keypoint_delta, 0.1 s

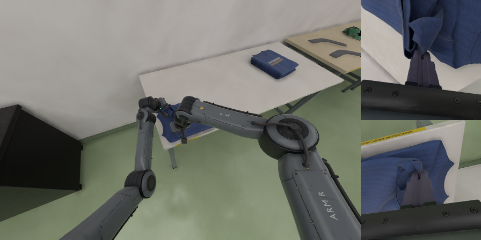R -19 632 329, -17 97 19, -92 -9 -37, 3. L -96 635 515, 35 76 55, -76 57 -31, 3. Base. Head 6 57. Camera 1514, 0 84 54, 100 0 0

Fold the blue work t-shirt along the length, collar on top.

R515500506496500498504500502 L515500506503497501497503499 B493513500 E499500
